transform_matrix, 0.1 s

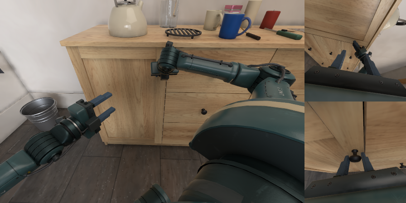R 487 -489 676, 60 -49 -64, -63 -78 1, 35. L 458 -194 675, 26 -97 -1, 1 -1 100, 56. Camera 92 -59 962, 58 -54 -61, -68 -73 0
right matrix: 0.499 -0.630 0.596 0.487 -0.395 -0.777 -0.490 -0.489 0.771 0.009 -0.636 0.676; gripper: 0.035
left matrix: 0.967 0.005 0.256 0.458 0.256 -0.007 -0.967 -0.194 -0.003 1.000 -0.008 0.675; gripper: 0.056

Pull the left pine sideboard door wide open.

right matrix: 0.498 -0.630 0.596 0.488 -0.396 -0.777 -0.490 -0.489 0.771 0.009 -0.636 0.676; gripper: 0.000
